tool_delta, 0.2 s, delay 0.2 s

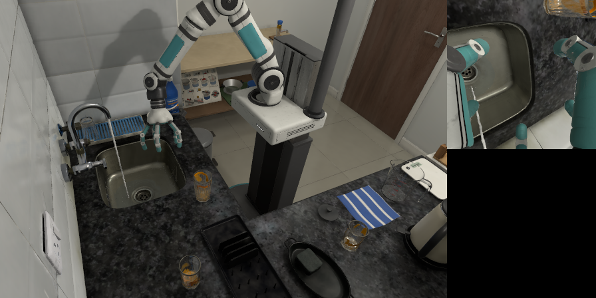R -211 800 935, 12 88 -46, -62 -30 -72, 130, tips 0 -73 147, 69 -22 147, 43 59 147, -43 59 147, -69 -22 147. Base. Camera 1804, 3 66 75, 100 -5 0

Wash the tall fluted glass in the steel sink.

R609474547495526519501t500500500i500500500m500500500r499500500l500500500
